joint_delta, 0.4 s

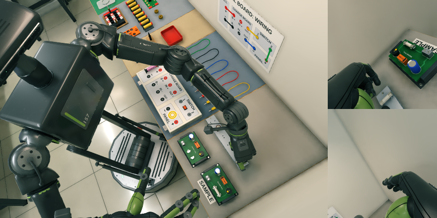R joints 46 45 -1 124 -105 74 -104, 465 -174 1278, 20 90 -39, 98 -16 13, 96, tips 15 -12 123, 21 106 124, 4 106 125, -13 107 122, -28 104 102. L joints 64 12 -69 53 78 -53 -27, 611 12 861, -3 -1 -100, -54 84 1, 27, tips 16 -18 106, 16 -76 108, 6 -44 74, -10 -40 67, -21 -39 60. Torso joints 461. Camera 558 -192 1749, -30 34 -89, 94 29 -20

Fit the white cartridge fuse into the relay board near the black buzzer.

L497487472498386561675499t500500499i500500500m499500500r500500500l501500500
